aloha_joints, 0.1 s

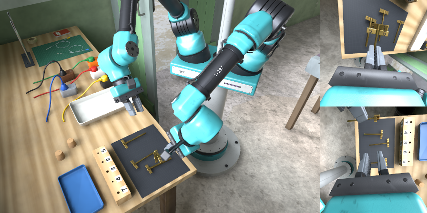R joints -10 39 89 20 35 -75, 703 -106 187, 28 55 -79, 92 -40 4, 20. L joints -12 55 73 14 49 -23, 742 50 105, 5 -52 -85, -45 -77 45, 4. Camera 1178 256 757, -64 -35 -69, -46 89 -3
[-0.205, 0.953, 1.266, 0.244, 0.852, -0.410, 0.04, -0.175, 0.685, 1.554, 0.351, 0.603, -1.312, 0.21]

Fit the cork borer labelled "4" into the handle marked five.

[-0.233, 0.980, 1.274, 0.038, 0.778, -0.292, 0.00, -0.175, 0.685, 1.554, 0.352, 0.603, -1.312, 0.21]
